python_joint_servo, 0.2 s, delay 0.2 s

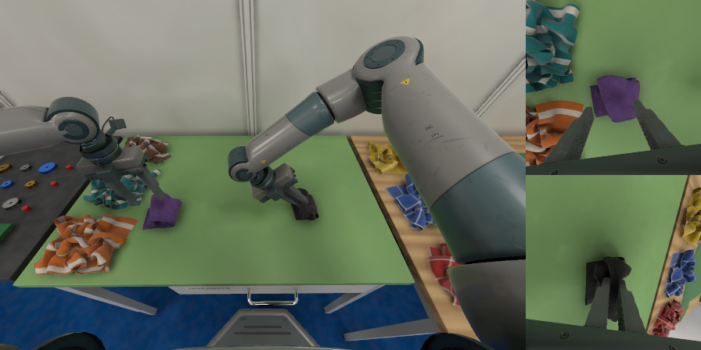R joints 101 1 -125 107 -84 97 -85, 492 -125 842, 7 -69 -73, 7 -72 69, 13. L joints 103 69 -106 128 93 -80 66, 464 342 905, 1 -8 -100, 14 -99 8, 70. Torso joints 648. Base. Head 0 48. Camera 134 2 1372, 67 0 -75, 0 -100 0
right.servo_j([1.768, 0.025, -2.177, 1.872, -1.471, 1.697, -1.480])
right.gripper.move(0.013)
left.servo_j([1.804, 1.204, -1.849, 2.229, 1.627, -1.396, 1.154])
left.gripper.move(0.070)
torso.move(0.648)
base.move(0.000, 0.000, 0.000)
head.move(0.001, 0.838)

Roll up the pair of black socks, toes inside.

right.servo_j([1.786, 0.152, -2.223, 1.945, -1.525, 1.680, -1.501])
right.gripper.move(0.006)
